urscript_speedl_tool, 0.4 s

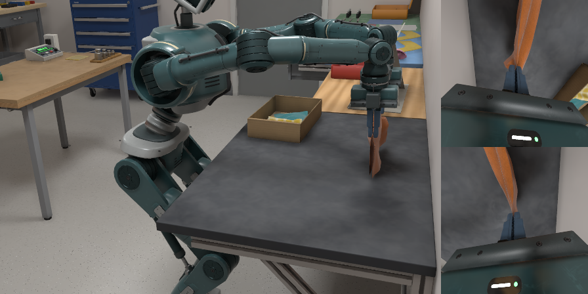R 379 454 1197, 5 100 -2, 93 -5 -36, 2. L 452 453 1384, 4 100 -2, -93 5 37, 2. Base. Camera 1358, -1 37 93, 100 4 0

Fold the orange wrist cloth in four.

speedl(in_tool([-0.011, 0.003, -0.023, -0.02, 0.02, 0.00]), a=5) # right
rq_move(247) # right
speedl(in_tool([0.012, -0.005, -0.022, 0.03, -0.01, 0.00]), a=5) # left
rq_move(244) # left
set_base([0.000, 0.000, 0.000])
